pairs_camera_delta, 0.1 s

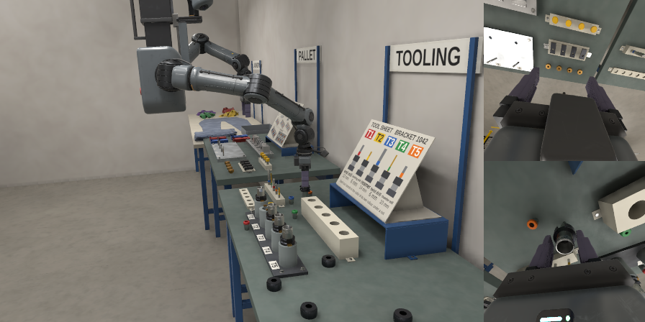R 277 93 1693, 6 97 24, -13 24 -96, 46. L 26 -264 2174, 5 97 25, 16 23 -96, 94. Base. Camera 1446, -5 -97 -25

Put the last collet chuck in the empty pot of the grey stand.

R: position x=+0 y=+0 z=+0 grip=-39 | L: position x=+0 y=+0 z=+0 | base forward=+0 left=+0 turn_left=+0.0
